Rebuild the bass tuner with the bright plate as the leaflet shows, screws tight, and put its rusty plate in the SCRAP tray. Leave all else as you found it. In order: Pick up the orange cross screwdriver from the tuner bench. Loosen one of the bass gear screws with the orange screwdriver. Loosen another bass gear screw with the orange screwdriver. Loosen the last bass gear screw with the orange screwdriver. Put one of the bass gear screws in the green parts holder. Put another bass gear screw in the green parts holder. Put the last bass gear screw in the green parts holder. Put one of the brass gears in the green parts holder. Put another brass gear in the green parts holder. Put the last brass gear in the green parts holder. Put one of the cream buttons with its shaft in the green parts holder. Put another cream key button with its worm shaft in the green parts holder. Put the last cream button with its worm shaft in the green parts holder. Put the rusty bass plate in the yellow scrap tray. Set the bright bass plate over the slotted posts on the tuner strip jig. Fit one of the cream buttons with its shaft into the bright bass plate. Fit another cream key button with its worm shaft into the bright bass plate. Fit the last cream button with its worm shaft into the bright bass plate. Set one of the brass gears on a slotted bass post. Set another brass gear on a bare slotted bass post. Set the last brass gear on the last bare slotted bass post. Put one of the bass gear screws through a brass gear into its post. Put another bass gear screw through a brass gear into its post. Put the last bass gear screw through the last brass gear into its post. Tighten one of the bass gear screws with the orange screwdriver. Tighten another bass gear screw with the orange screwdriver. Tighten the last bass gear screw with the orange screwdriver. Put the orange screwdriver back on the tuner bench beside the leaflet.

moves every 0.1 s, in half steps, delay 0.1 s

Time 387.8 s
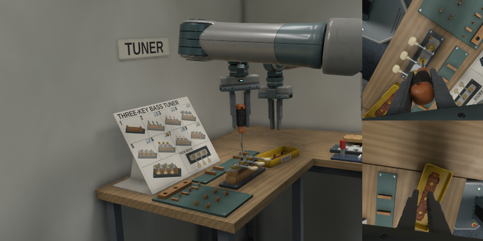C510 R591586644500600500581500442018e673510665 L547569582501600500400501502033e512494505

L500488497500488500500
L500488497500422500500e503490505
L500488497501378502500e503482500
L502494496501358502500e504482502
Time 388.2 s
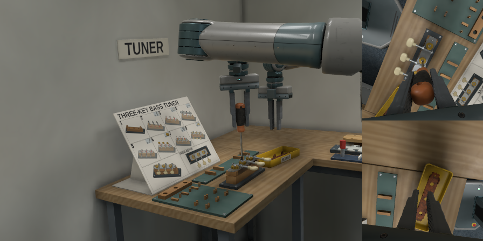C510 R591586644500600500581500442018e673510665 L547568582501600500400501495033e512493505

L499498496501352502500
L498498497500350500500e504484502
L498498497500358500500
L499498496500372500500
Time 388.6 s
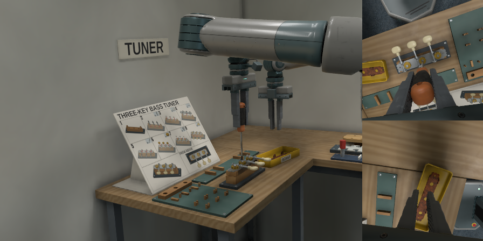C510 R591586644500600500581500442018e673510665 L547568582500600500436500423033e512490504

L501502494500404500500
L502508496500444500500
L502510496
L500508497500492500500
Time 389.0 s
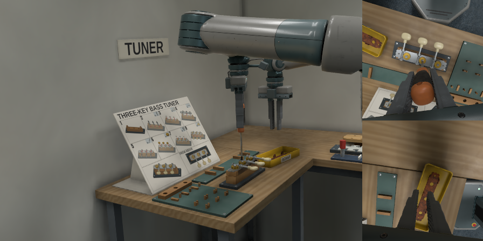C510 R591586644500600500581500442018e673510665 L547568582500600500481500402033e513489504

hold
hold
hold
L500492497500494500500
L500482497501484502500e504484502
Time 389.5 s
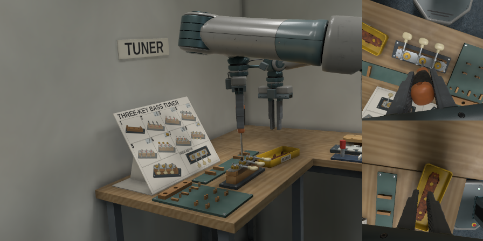C510 R591586644500600500581500442018e673510665 L547569582500600500483500401033e512489505

L502474499501466502500e506480505
L506472501501448502500e509472506
L511480505500422500500e512480514
L510486508500396500500e514480517
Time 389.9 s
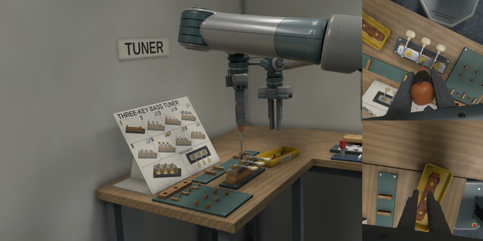C510 R591586644500600500581500442018e673510665 L547566582500600500499500400033e513487505

L510490510500378500500e515480519
L510492510500368500500e516476516
L508492509500364500500e517476517
L511490509500364500500e517478517
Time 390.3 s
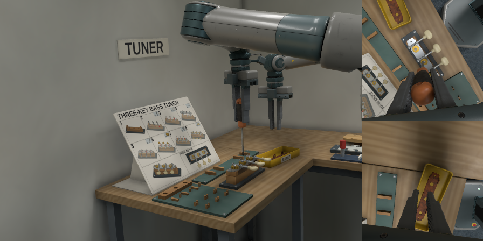C510 R591586644500600500581500442018e673510665 L548564584499600500557500418033e515483507

L511490509500364500500e518478519
L511492509500362500500e520474518
L511492509500362500500e521474520
L511492509500362500500e521472517
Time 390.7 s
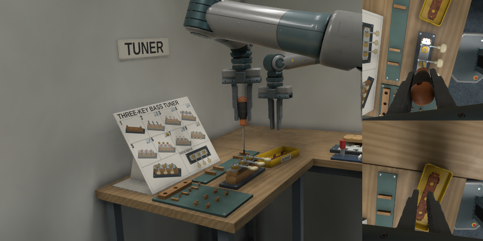C510 R591586644500600500581500442018e673510665 L550563586500600499598500480033e518478509

L511490509500362500500e523470518
L512492511500362500500e524470517
L511492509501362502500e524468517
L512492511501362502500e527468518
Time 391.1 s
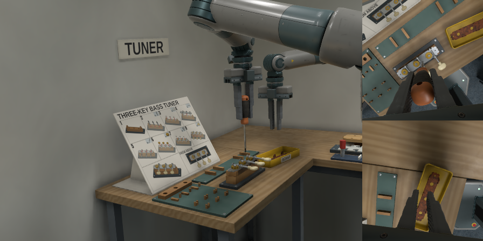C510 R591586644500600500581500442018e673510665 L551562588500600499584500554033e522473512

L511490509501362502500e529464517
L510490510502362499500e530466518
L510492510502364499500e531464517
L511492509502364499500
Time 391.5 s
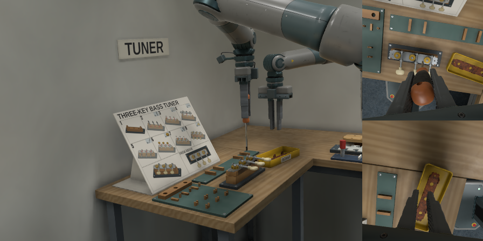C510 R591586644500600500581500442018e673510665 L553561590500600499522501597033e526466514

L511492509500372500500
L510492508500382500500
L507494507500402500500e531474517
L505494504501426502500
